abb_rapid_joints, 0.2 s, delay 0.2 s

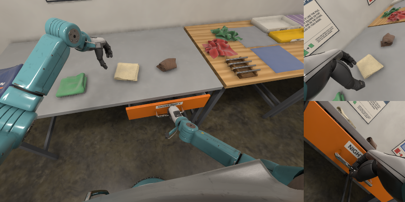R joints 7 25 -39 89 -36 -37 72, 475 -196 717, 36 -1 -93, 93 -1 36, 0, tips 16 44 123, 22 53 125, 6 51 124. L joints 65 14 -41 71 39 -71 21, 657 84 1010, 3 -16 -99, -96 28 -7, 60, tips 15 -10 124, 21 -84 126, 4 -84 126. Torso joints 340. Base. Head -12 54. Camera 130 -15 1386, 57 -12 -81, -20 -98 0
T_ROB_R: MoveAbsJ [7.3,25.2,-38.8,89.1,-35.9,-36.9,71.7], vmax, fine, tool0;
T_ROB_R: g_MoveTo 0.0;
T_ROB_R: Set_thumb [16.1,44.2,122.6];
T_ROB_R: Set_index [21.8,53.3,124.7];
T_ROB_R: Set_middle [6.0,51.2,123.7];
T_ROB_L: MoveAbsJ [65.3,13.6,-41.1,71.0,38.8,-70.7,21.0], vmax, fine, tool0;
T_ROB_L: g_MoveTo 59.7;
T_ROB_L: Set_thumb [14.6,-9.6,124.5];
T_ROB_L: Set_index [21.0,-84.2,125.6];
T_ROB_L: Set_middle [4.0,-84.2,125.5];
Set_torso [340.1];
Set_base [0.0,0.0,0.0];
Set_head [-11.6,54.4];

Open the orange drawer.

T_ROB_R: MoveAbsJ [3.2,29.7,-41.1,97.7,-31.8,-42.5,70.5], vmax, fine, tool0;
T_ROB_R: Set_thumb [19.9,75.3,104.3];
T_ROB_R: Set_index [18.5,28.6,111.3];
T_ROB_R: Set_middle [5.2,42.5,118.5];
T_ROB_L: MoveAbsJ [65.1,13.7,-41.1,71.4,38.8,-70.8,21.2], vmax, fine, tool0;
T_ROB_L: g_MoveTo 60.0;
T_ROB_L: Set_thumb [15.1,-10.0,124.5];
T_ROB_L: Set_index [21.0,-83.9,125.4];
T_ROB_L: Set_middle [4.1,-83.7,125.2];
Set_head [-11.5,54.4];
